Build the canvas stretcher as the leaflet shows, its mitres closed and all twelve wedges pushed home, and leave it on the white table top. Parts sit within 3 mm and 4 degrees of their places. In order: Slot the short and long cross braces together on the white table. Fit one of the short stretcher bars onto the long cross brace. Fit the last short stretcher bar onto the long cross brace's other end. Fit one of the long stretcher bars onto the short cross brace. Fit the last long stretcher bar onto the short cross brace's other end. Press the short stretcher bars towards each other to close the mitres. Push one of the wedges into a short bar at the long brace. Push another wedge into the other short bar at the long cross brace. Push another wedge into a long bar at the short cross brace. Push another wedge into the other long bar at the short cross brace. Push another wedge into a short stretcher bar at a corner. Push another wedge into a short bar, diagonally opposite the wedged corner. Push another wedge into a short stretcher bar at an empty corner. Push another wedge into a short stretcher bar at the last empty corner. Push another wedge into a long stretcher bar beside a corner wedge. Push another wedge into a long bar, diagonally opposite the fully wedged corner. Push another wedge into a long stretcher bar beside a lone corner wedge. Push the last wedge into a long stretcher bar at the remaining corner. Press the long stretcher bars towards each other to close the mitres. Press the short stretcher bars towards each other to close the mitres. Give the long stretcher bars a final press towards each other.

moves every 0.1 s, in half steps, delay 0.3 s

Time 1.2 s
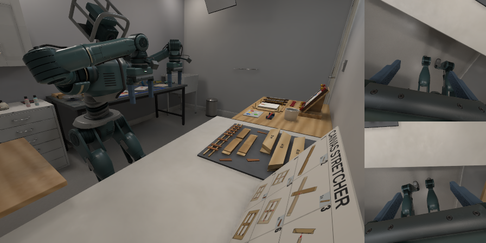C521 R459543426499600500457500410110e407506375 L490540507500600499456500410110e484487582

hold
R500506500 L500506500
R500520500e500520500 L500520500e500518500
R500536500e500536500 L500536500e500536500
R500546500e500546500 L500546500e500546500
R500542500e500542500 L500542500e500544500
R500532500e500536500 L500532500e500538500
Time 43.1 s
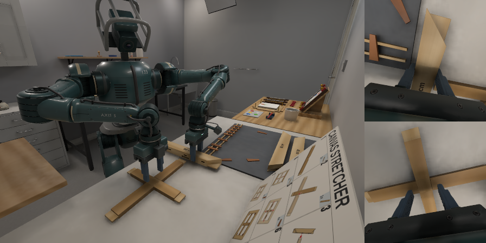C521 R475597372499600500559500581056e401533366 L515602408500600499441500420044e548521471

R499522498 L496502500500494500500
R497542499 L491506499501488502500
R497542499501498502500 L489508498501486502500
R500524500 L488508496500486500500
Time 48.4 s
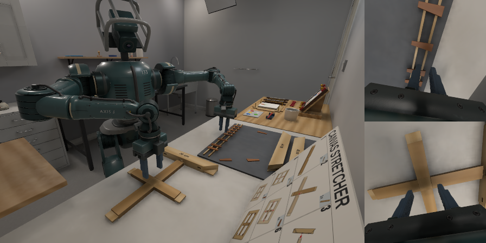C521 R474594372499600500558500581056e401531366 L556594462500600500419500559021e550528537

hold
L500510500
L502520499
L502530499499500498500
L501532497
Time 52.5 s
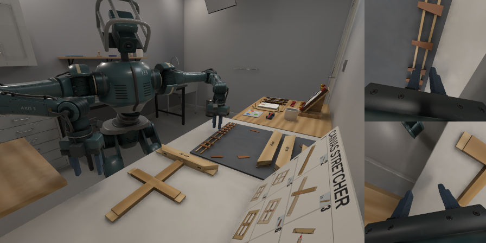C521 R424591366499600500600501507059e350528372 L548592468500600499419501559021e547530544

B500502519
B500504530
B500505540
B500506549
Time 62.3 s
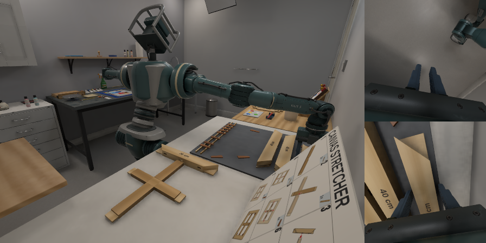C521 R631602405499600499581500442059e558535416 L427592620501600500473501404021e357530593

hold
R500500500500500500460
R500500500500500500460
R500500500500500500490
R500500500500500500490
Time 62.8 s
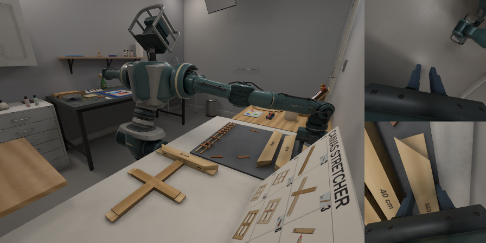C521 R631602405499600499581500442044e559535416 L427592620501600500473501404021e357530593

R500500500500500500490
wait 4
R500488500 L515494494500506500536
R500474500 L532486488500514500500
R498454505500498500500 L560478479500528500500
R492438514500496500500 L583476470500538500500
R482436532500488500500 L599484462500546500500
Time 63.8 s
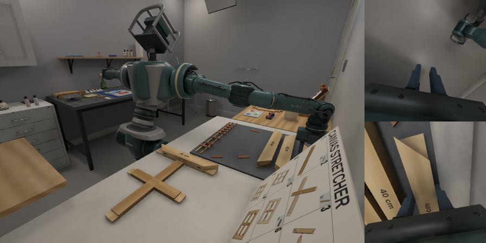C521 R631600404499600499581500442043e558534416 L430591619501600500468501405035e359529595

R472444556500480500500 L605492460500548500500
R460460580500474500500e465504475 L609496460500550500500e608474564
R451476596501468502500 L611498460500550500500e618472556
R448490605501464502500 L611500460500550500500e622476545
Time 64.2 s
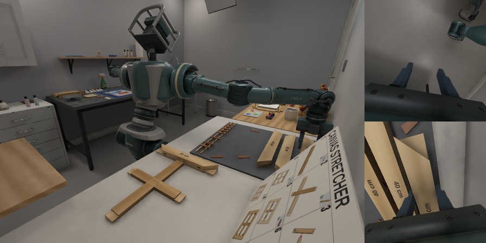C521 R629589409499600499585500447043e553532412 L446587613500600501445501417057e374525608

R446498606501464502500 L606502459499548498500e615484533
R445500609501464502500 L592504465499542498500
R445500609501464502500 L571502473499532498500
R445500609503464501500 L541502484500520500500
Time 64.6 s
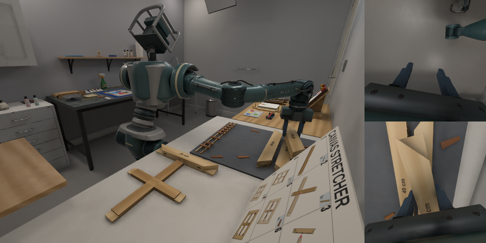C521 R619585429500600499594500467043e547534408 L469587604500600501419500442057e399520618

R445502609503464501500 L519500493
R445502609501464502500e522504513
R445500609501464502500 L500500500499500498500
R447500608501464502500
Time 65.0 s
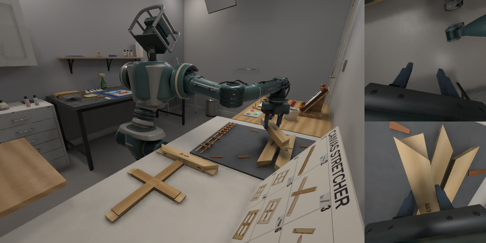C521 R608585451500600499600500492043e547533408 L482588599500600500409500459057e411519619

R446500606501464502500
R447500608500464500500
R446500606502464499500
R446500606502466499500
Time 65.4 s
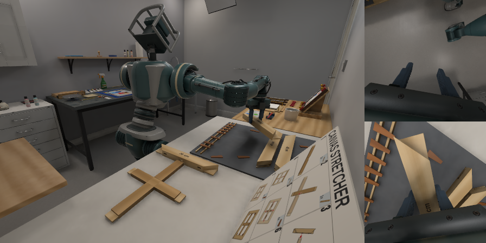C521 R597585473499600499598501518043e555532413 L482588599500600500409500459057e411519619

R446498606501466502500
R446498606501464502500
R446498606501464502500
R446498606502464499500
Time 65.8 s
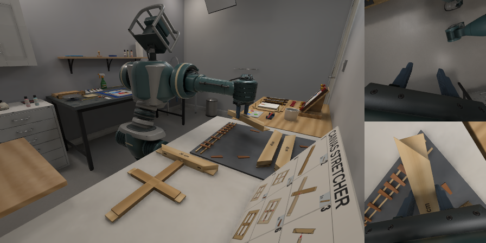C521 R586585495500600499591500542043e568530425 L482588599501600500409501459057e411519619

R446500606502464499500
R446502606500466500500e547488613 Le502500499
R448504604500466500500e538486621
R450508598500466500500e528490611
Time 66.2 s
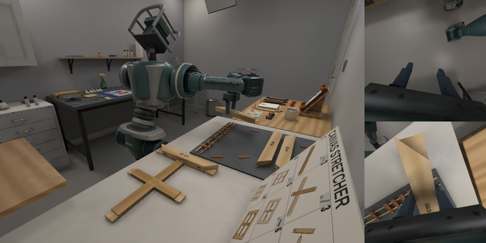C521 R575585517499600500577501564043e580529445 L482588599501600500409501459057e411519619

R453516589501470502500e515500608 L500500500
R466518569502478499500e507502581
R479514545502486499500
R489506521502492499500
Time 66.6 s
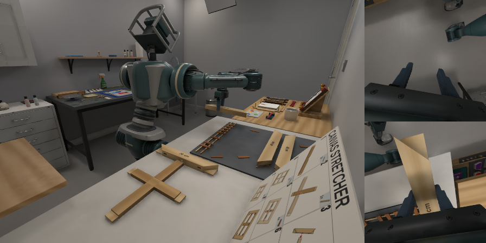C521 R564586538499600499559501581043e586527469 L482588599501600500409501459057e411519619

hold
hold
hold
hold
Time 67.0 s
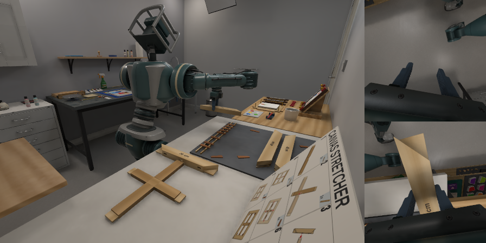C521 R560589546499600500551500586043e587528476 L482588599501600500409501459057e411519619

B500500499
B499500494
B496501485
B493501474
B490502463
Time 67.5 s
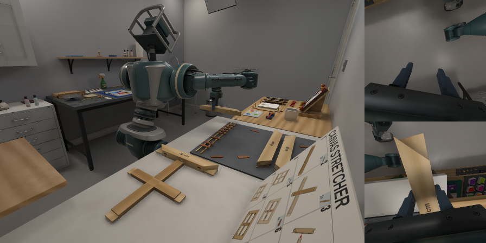C521 R560589545499600500551500586043e586528475 L483588599501600500408501460057e411519620

B488502452
B485503443
B483503435
B482504429
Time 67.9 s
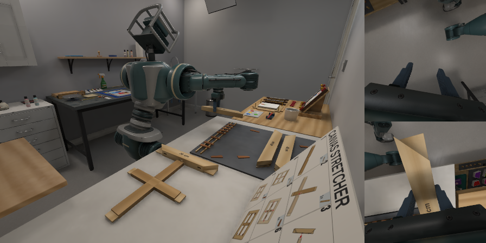C521 R561589532499600500560500580043e581528460 L490588593501600500405501469057e421519621

B481504424
R500500500 B480504420
B479504417
B479505417
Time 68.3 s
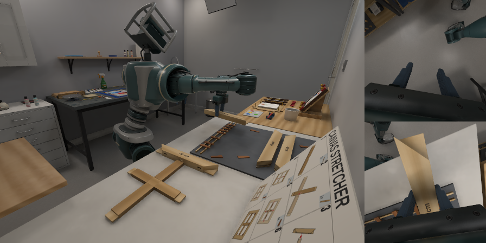C521 R560589506499600501575500567043e565528431 L502588580500600500401500489057e440519620

B479505419
B480504422
R500498500498500501500 B481504425
B483504430
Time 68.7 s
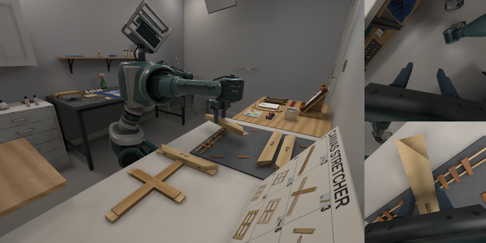C521 R552589475499600501588500547043e538528401 L513588561500600500401500513057e462519615

B485503438
B487502446
B489502456
B491502466
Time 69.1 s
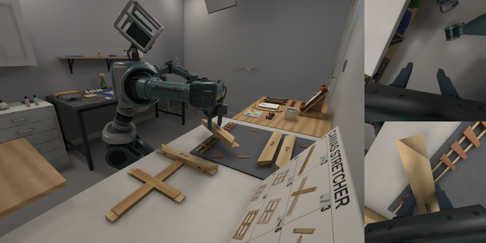C521 R539589451499600500596501528043e511528381 L519588543500600500405500533057e480519606

B494501477
B497500487
B499499493
B499498490
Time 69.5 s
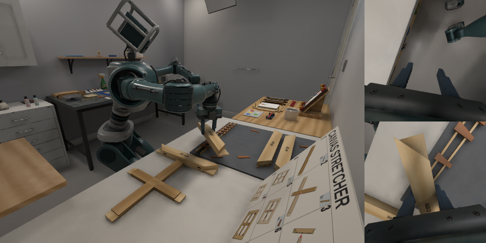C521 R530589440499600501598501518043e495528373 L520588533500600500409501542057e488519600

B499496479
B498493467
B497490456
B496488447
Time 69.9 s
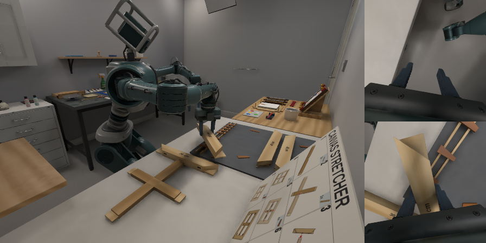C521 R528589434499600500599501513043e491528370 L522588528500600500412501547057e492519597

B496487438
B495486431
B495485426
B494484421
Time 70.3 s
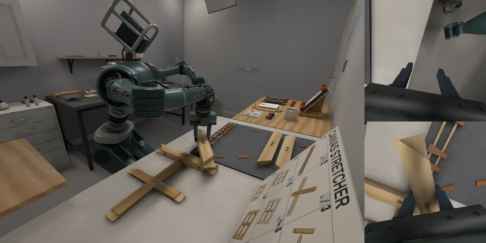C521 R518589416499600501600501499043e472528357 L525588510500600500419501558057e506519582

B494483418
B494483417
B494483418
B494483420
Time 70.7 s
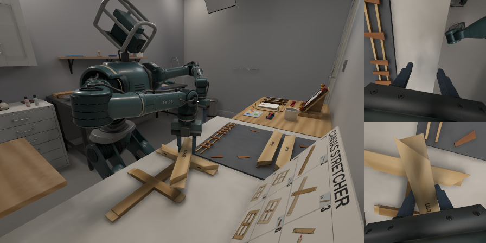C521 R498589391499600501597501477043e440528344 L526588481500600500434500575057e523519555

B495484423
B495485428
B496486435
B496488443
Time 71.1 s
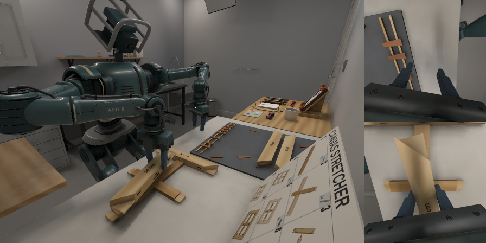C521 R471589369500600501589501455043e404528338 L519588451500600500453500588057e534519524

B497490451
B497492461
B498494472
B499497484
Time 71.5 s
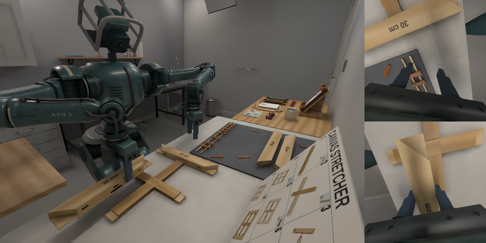C521 R449589358500600501580501441043e377528338 L510588430500600500469500595057e537519499

hold
hold
hold
hold
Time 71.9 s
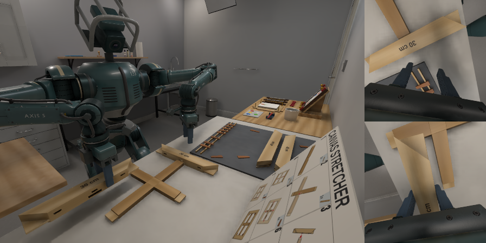C521 R442589356500600501577501436043e368528340 L506588424500600500474500597057e537519491

R499498496500490500500 L491500486500508500500
R496496491500478500500 L480498469500516500500
R493496481500462500500 L465498441500528500500
R491496476498448501500 L452498420500538500500
